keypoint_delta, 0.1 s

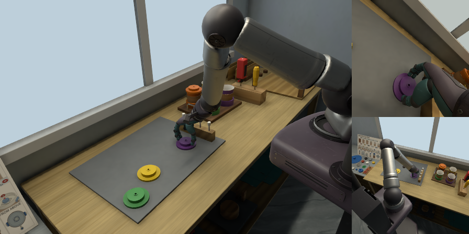R 9 613 892, 0 100 0, -74 0 68, 57, tips 15 11 124, 24 81 125, 7 84 125, -10 40 66, -21 39 59. Base. Camera 645, -3 49 87, 100 5 0

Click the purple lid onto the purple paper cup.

R500503500495499505506499495t500504500i500495500m500495500r500500500l500500500 B500500500
